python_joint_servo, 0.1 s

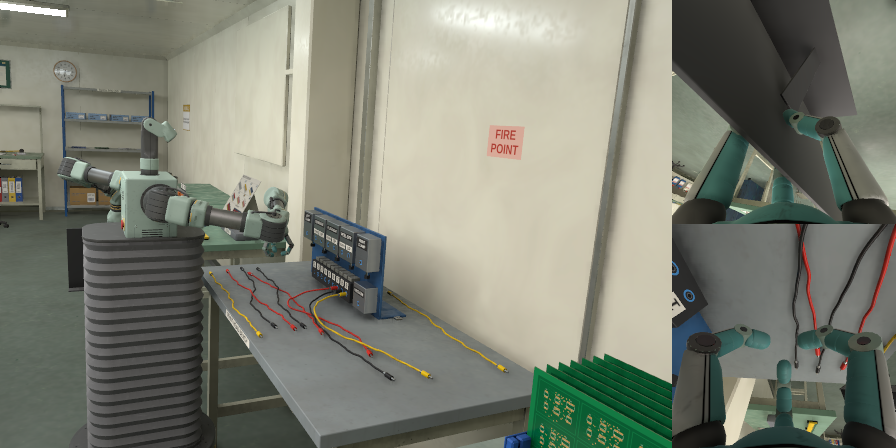R joints 79 24 -74 102 116 -114 -34, 501 -40 118, 10 16 -98, -84 54 0, 34, tips 0 -25 133, 21 12 133, -22 13 133. L joints 78 147 -107 112 -122 68 -136, -64 678 51, -2 25 -97, 3 -97 -25, 0, tips 0 7 146, 5 -6 146, -4 -6 145. Torso joints 374. Base. Camera -179 -2113 650, 40 90 -18, 91 -40 6
right.servo_j([1.379, 0.414, -1.287, 1.782, 2.032, -1.984, -0.598])
right.gripper.move(0.034)
right.move_thumb(0.000, -0.025, 0.133)
right.move_index(0.021, 0.012, 0.133)
right.move_middle(-0.022, 0.013, 0.133)
left.servo_j([1.368, 2.565, -1.860, 1.952, -2.137, 1.183, -2.377])
left.gripper.move(0.000)
left.move_thumb(0.000, 0.007, 0.146)
left.move_index(0.005, -0.006, 0.146)
left.move_middle(-0.004, -0.006, 0.145)
torso.move(0.374)
base.move(0.000, 0.000, 0.000)

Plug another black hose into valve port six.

right.servo_j([1.385, 0.270, -1.288, 1.689, 2.062, -2.026, -0.710])
right.gripper.move(0.035)
right.move_thumb(0.000, -0.026, 0.133)
right.move_index(0.022, 0.012, 0.133)
right.move_middle(-0.021, 0.012, 0.133)
left.servo_j([1.362, 2.570, -1.852, 1.961, -2.136, 1.186, -2.375])
left.gripper.move(0.057)
left.move_thumb(0.000, -0.031, 0.114)
left.move_index(-0.035, 0.021, 0.097)
left.move_middle(0.034, 0.020, 0.099)
